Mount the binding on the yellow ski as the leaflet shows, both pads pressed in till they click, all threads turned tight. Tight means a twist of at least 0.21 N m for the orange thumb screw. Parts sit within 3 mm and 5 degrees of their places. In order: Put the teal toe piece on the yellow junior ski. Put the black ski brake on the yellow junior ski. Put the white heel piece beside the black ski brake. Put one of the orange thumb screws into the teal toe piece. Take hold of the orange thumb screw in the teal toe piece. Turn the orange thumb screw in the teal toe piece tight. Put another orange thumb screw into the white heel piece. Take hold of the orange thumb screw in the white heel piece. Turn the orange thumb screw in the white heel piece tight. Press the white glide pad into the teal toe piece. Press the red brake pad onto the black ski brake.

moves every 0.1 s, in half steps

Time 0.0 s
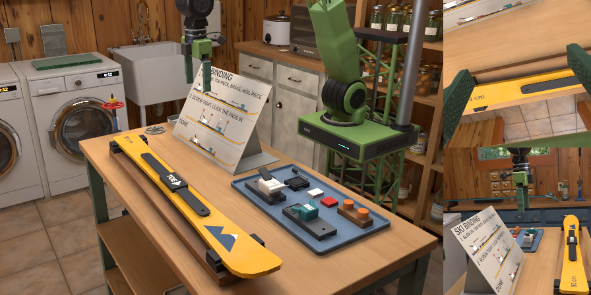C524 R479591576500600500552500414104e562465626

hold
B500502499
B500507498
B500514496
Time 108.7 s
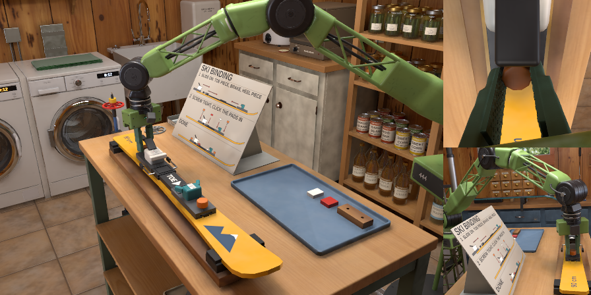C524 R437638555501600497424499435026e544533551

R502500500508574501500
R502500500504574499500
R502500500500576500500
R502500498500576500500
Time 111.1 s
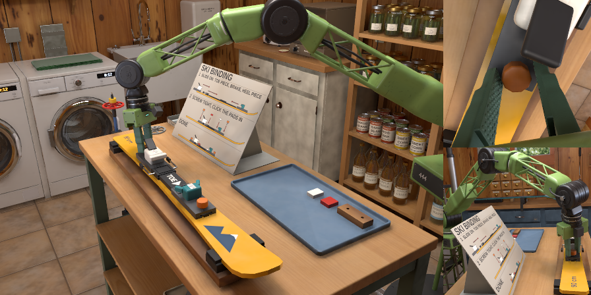C524 R438638555509598484468488406034e541538555

R500500502489426509500
R500500500491426511500
R500500500494426513500
R500500500494426513500
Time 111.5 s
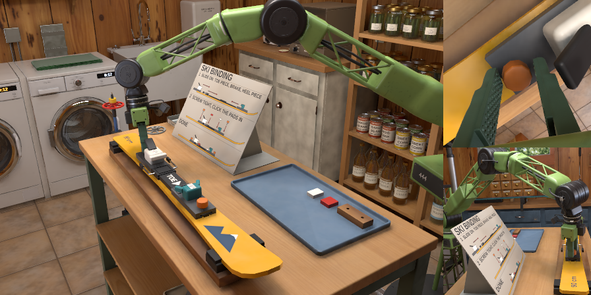C524 R437638555509598483518482403034e541539556

R500500500493426511500
R500502502493426511500
R500500500492426513500
R500500500492426513500
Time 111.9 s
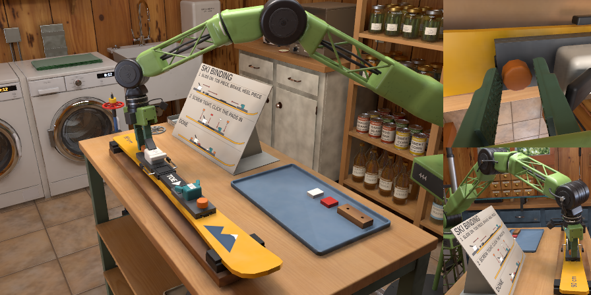C524 R437638555510598483573481435034e540539556

R500500500494426513500
R500500500494426513500
R500500500496426513500
R500500502500426514500
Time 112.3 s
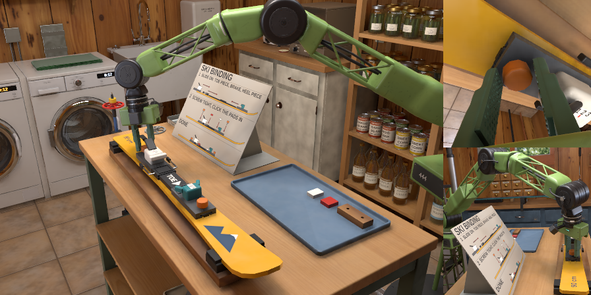C524 R437638555509598485598488485034e541539556

R500500502506424517500
R498498502514424518500
R498498502516426516500
R498500500514426512500
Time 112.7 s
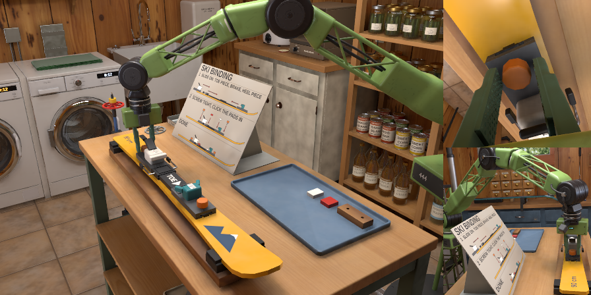C524 R437638555502600497591499541034e543534551

R498502502509424507500
R500500500504424503500
R500500500500424502500
R500498500500434500500
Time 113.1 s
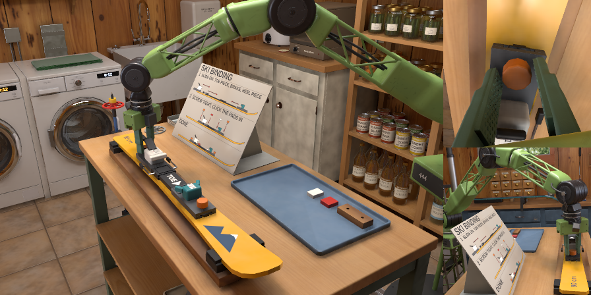C524 R437638555500600500554500584034e544532550

R500500500500464500500
R500502500500490500500
hold
hold
R500500500500500500484
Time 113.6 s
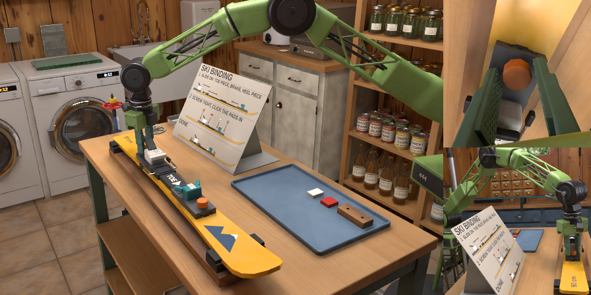C524 R437638555500600500546500589034e544532550

hold
hold
hold
R500500500500510500500
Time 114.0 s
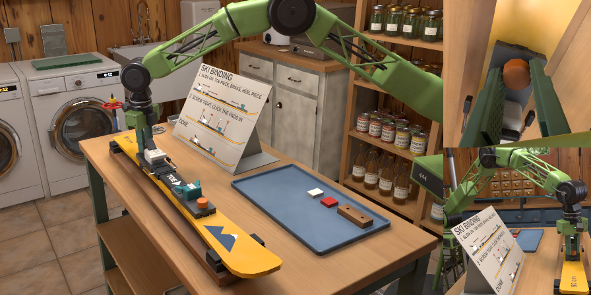C524 R437638555500600500545500589026e544532550

R500500500500538500500
R500500500500564500500
R500500500500576500500
R500500500498576498500
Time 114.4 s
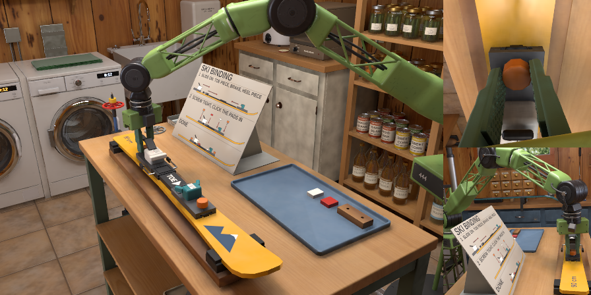C524 R437638555500600500573500569026e544532550

R500500500496576497500
R500500500493576495500
R502500500493576491500
R502500500493576489500
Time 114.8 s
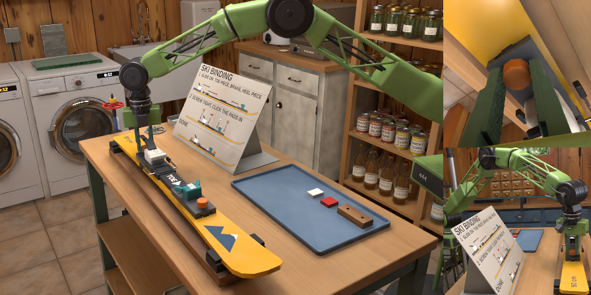C524 R437638555503600495599498510026e543534552

R502500500497574490500
R502502500501574490500
R502502500503576490500
R502502500503576490500
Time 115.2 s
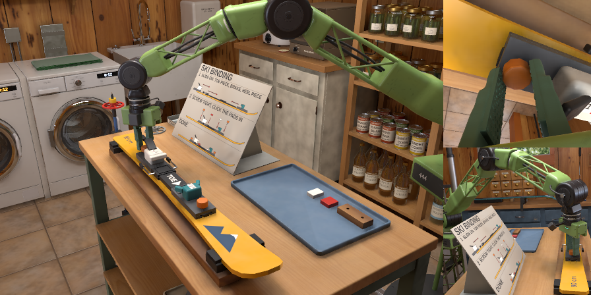C524 R437638555504600492589493454027e543534553

R502502500501574492500
R502502500501574492500
R502502500501576490500
R502502500501576490500
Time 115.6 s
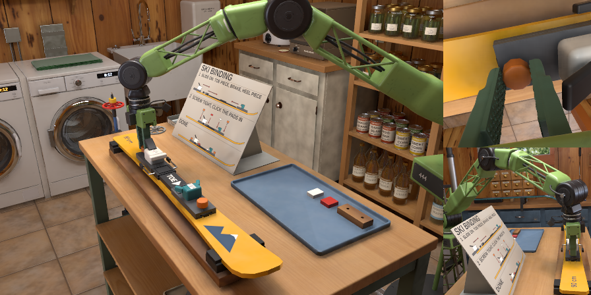C524 R437638555504600492549491413027e543535553

R502502500501576492500
R502502500501576492500
R502502500501576492500
R502502500503574492500
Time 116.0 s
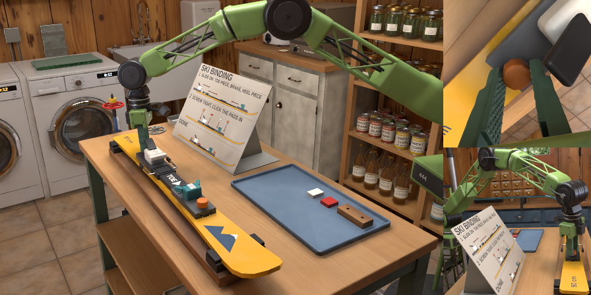C524 R437638555504600491493492401027e543535553

R502502500505574493500
R502502500508576497500
R500500500510574501500
R500500500510572501500
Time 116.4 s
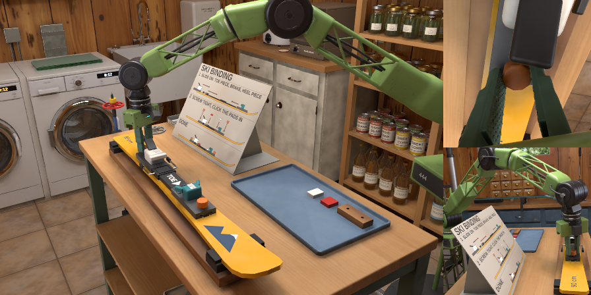C524 R437638555503600494446496416026e543534552

R500500500510574501500
R500500500508576501500
R500500500504576501500
R502500500502576500500
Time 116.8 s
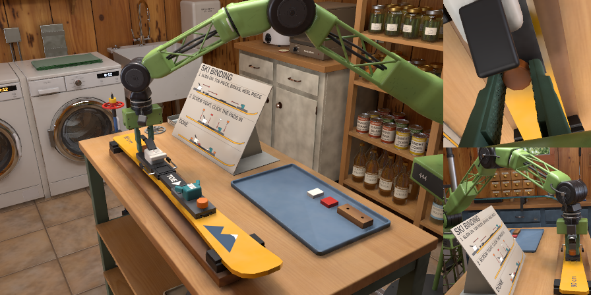C524 R437638556500600500409500458026e544532550

R500500500500576500500
R500500498500568500500
R500500498500540500500
hold
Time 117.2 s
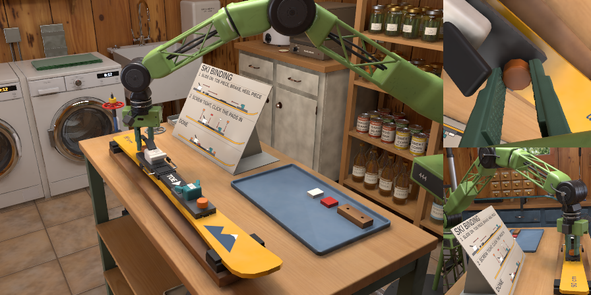C524 R437638556500600500400500509026e544532550

hold
R500500500500500500510
R500500500500500500508
hold
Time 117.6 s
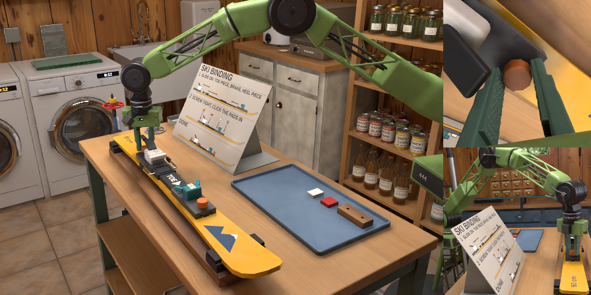C524 R437638555500600500401500511034e544532550

hold
hold
R500500500500480500500
R500500500500448500500
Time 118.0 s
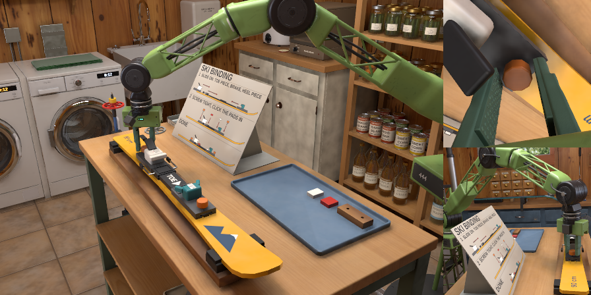C524 R437638556500600500400500499034e544532550

R500500500500430500500
R500500500500424500500
R500500498496426499500
R500500498492430497500
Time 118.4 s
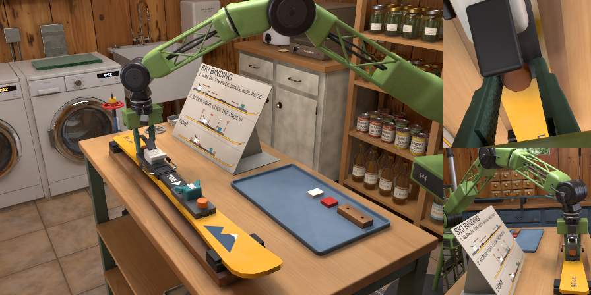C524 R437638555500600498416499446034e544532550

R502500500485432496500
R502500498481432494500
R502500498479434495500
R501502496482430498500
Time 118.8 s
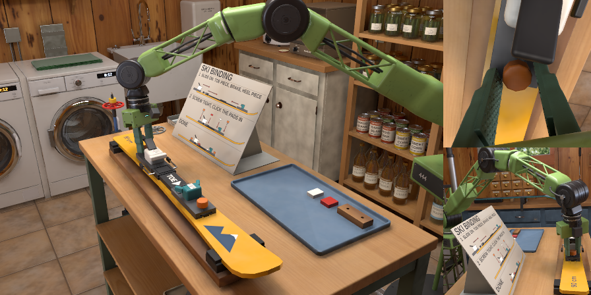C524 R437638555508599486453492412034e542537554

R502500498485426506500
R500498500487426510500
R500498500491426511500
R500500500493426511500
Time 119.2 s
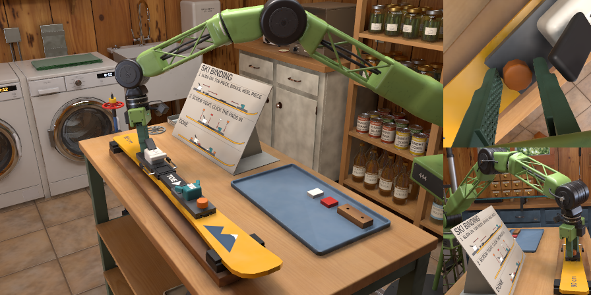C524 R437638555510598483509482402034e541539556

R500500500494426513500
R500502502494426513500
R502500500493426511500
R500500498491426511500
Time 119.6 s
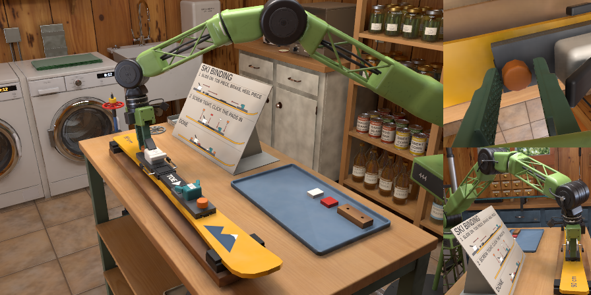C524 R438638555510598483562481424034e540539556

R498500500492426513500
R500500502494426513500
R502500500494426513500
R500502500496426513500
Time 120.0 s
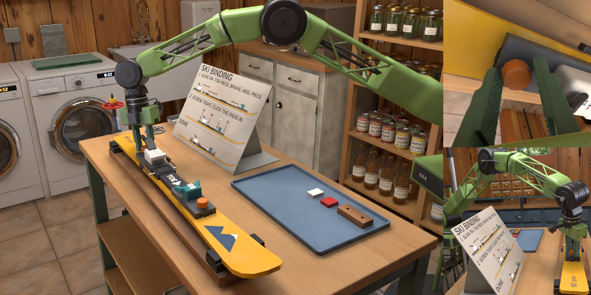C524 R438638555510598484594486470034e540539556

R498500502498426514500
R498500502506426515500
R498498502512426519500
R498498500516426518500
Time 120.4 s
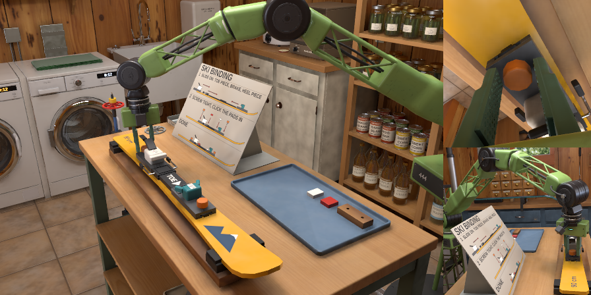C524 R437638555505599492598496519034e542536553

R500500502516424514500
R500502500509424507500
R500498502504426503500
R498500502500426502500
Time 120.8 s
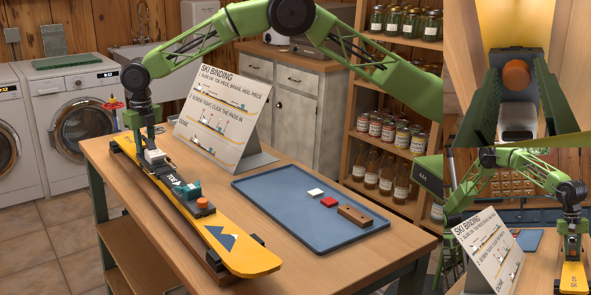C524 R437638556500600500567500574034e544532550

R500500500500432500500
R500500500500460500500
hold
R500500500500498500500
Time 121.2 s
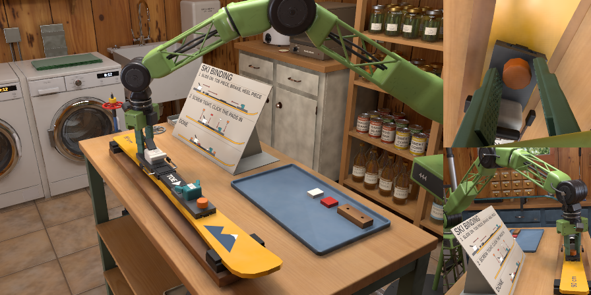C524 R437638555500600500546500589034e544532550

hold
hold
R500498500500500500484
hold
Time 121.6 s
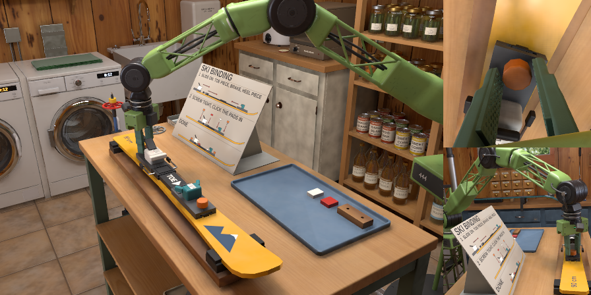C524 R437638555500600500546500589028e544532550

hold
hold
R500500500500508500500
R500500500500536500500
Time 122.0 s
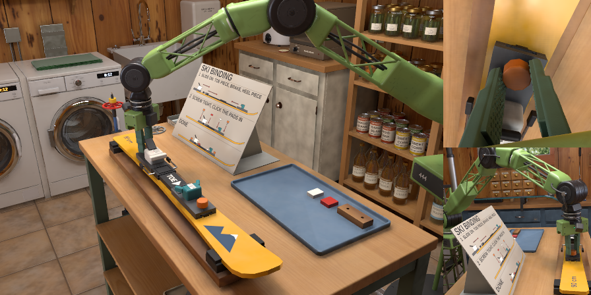C524 R437638555500600500551500586026e544532550

R500500500500562500500
R500500500500574500500
R500500500500576498500
R500500500496576497500
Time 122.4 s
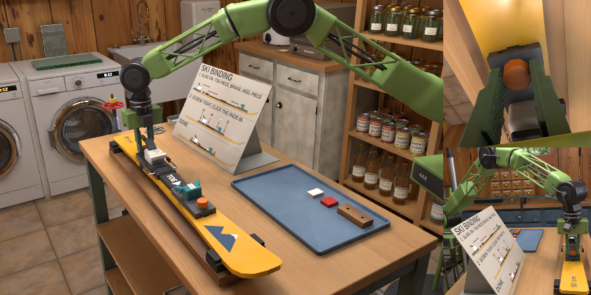C524 R437638555501600500589500546026e544532550

R502500500493576495500
R502500500493576491500
R502500500493576489500
R502500500497574490500
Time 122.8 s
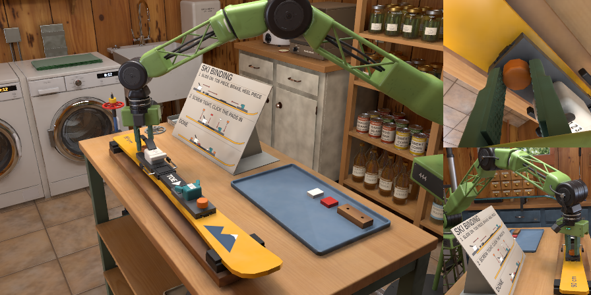C524 R437638555503600492599496489026e543534552

R502502500501574490500
R502502500501576490500
R502502500501576490500
R502502500503574490500
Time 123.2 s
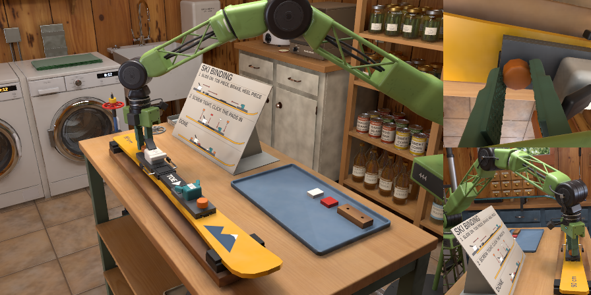C524 R437638555504600492577492437027e543534553

R502502500503574490500
R502502500501576492500
R502502500501576492500
R502502500501576492500
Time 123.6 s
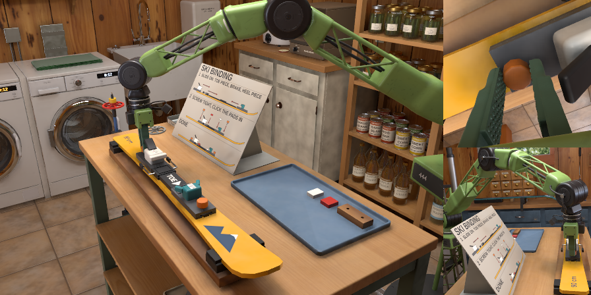C524 R437638555504600492537491408027e543535553

R502502500501574492500
R502502500503574492500
R500502500503576492500
R500502500505576495500
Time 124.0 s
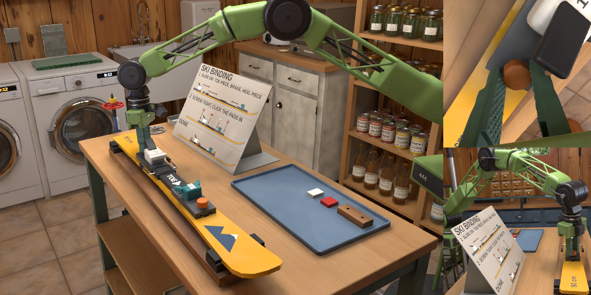C524 R437638555505600491480492402027e542535553

R500502500508574497500
R500502500510574499500
R500500502510574501500
R500500502510574503500
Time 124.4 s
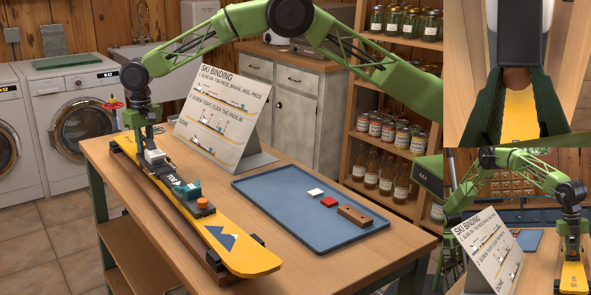C524 R437638555501600497426498433026e544533552

R500500502508574501500
R500500500504574499500
R500500500502576500500
R500500500502576500500
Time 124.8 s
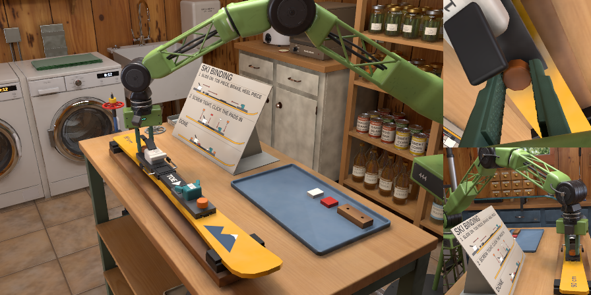C524 R437638556499600500401499484026e544532550

R500500500502570500500
R500500500500544500500
hold
hold
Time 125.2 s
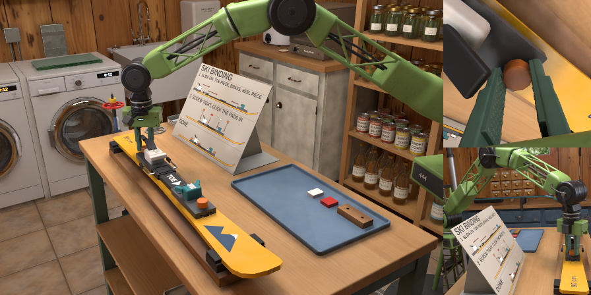C524 R437638556499600500401499511026e544532550

hold
R500500500500500500510
R500500500500500500508
hold
hold
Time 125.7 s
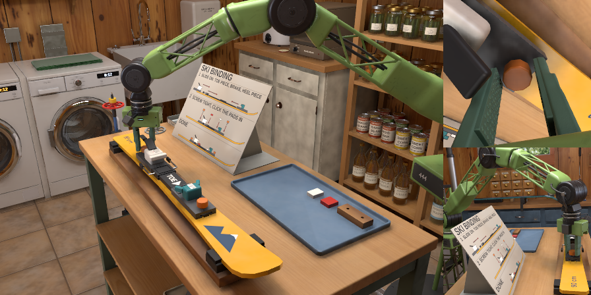C524 R437638555499600500401499511034e544532550

R500500500500482500500
R500500500500448500500
R500500500500426498500
R500500500500420498500
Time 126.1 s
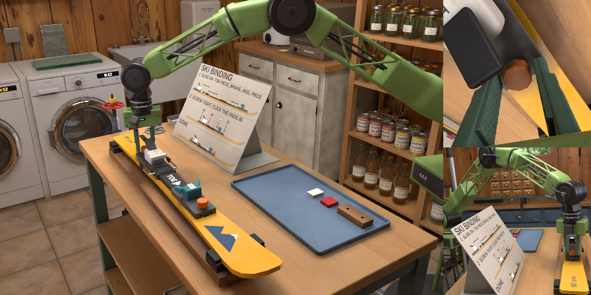C524 R437638555499600500401499485034e544532550

R500500500496422499500
R502498498490428497500
R502500498485432496500
R502502498481434494500
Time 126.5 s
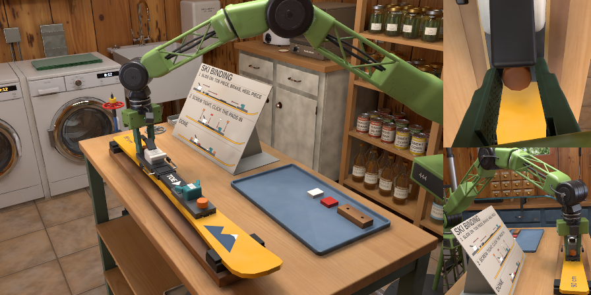C524 R437638555503600494430498429034e543534552

R502500498477434497500
R502502498480430501500
R500500498487424506500
R500500498489422509500
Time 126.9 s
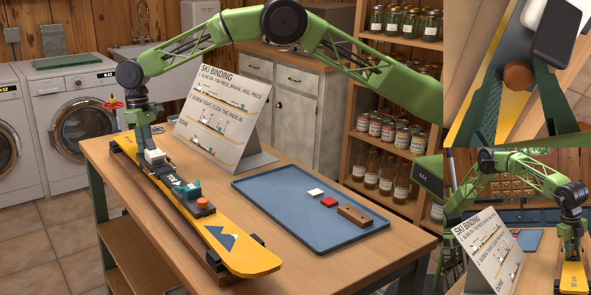C524 R437638555509598484476486404034e541539556

R500500500491422511500
R500500502492420513500
R500500500492420513500
R500500500492422513500
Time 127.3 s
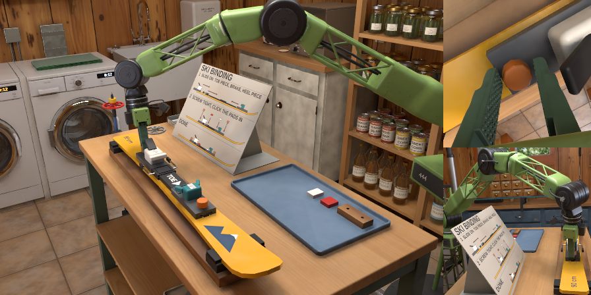C524 R437638555510598483536480409034e540539556

R500500500494422513500
R500500500494420515500
R500500500492420513500
R500500500492422513500
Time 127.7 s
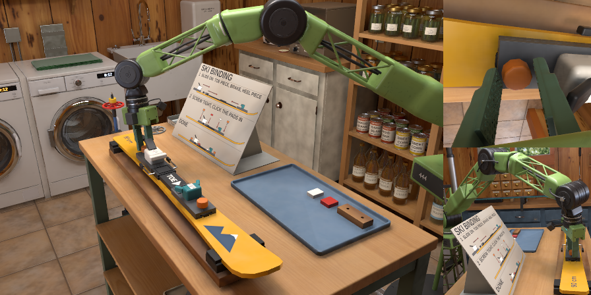C524 R437638555510598483579482441034e540539556

R500502500494422513500
R500500500500420514500
R498500502506420517500
R501498504512420519500
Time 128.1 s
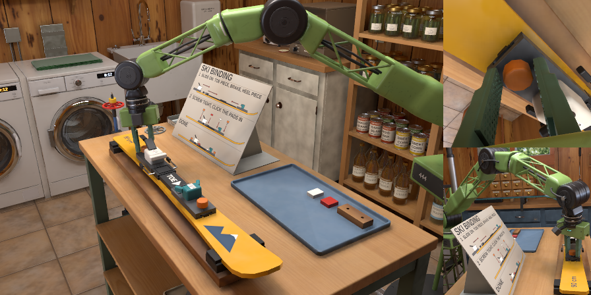C524 R437639555508599488600493505034e541538554

R499498504516420518500
R498500500514420514500
R500502500507420509500
R500498502502420504500
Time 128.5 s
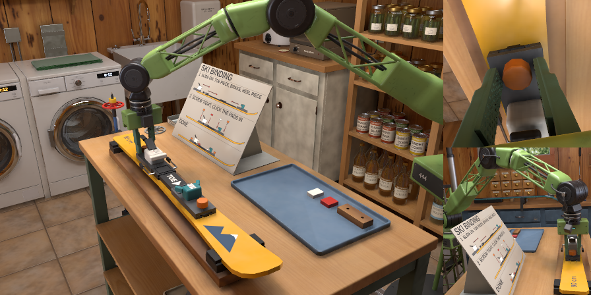C524 R437638555500600499579500561034e544532550

R498498502502420500500
R498500500502444500500
R500500500500478500500
hold
